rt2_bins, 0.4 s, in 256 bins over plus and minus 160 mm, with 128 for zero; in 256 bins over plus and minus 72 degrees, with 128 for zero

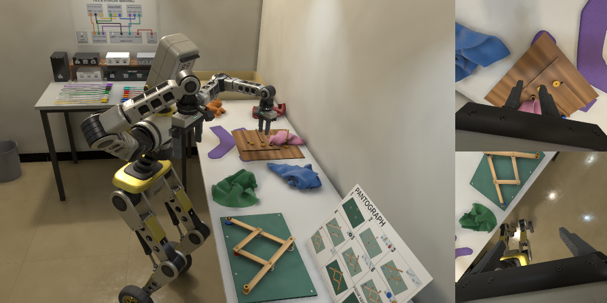R 331 -268 421, 0 0 -100, 0 -100 0, 110. L 317 474 143, 0 -1 -100, -92 39 0, 33. Base. Camera 865 -1121 999, -36 78 -51, 89 45 5

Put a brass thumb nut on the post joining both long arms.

0 128 128 128 128 128 128 0 118 163 127 128 128 181 179 128 128 128
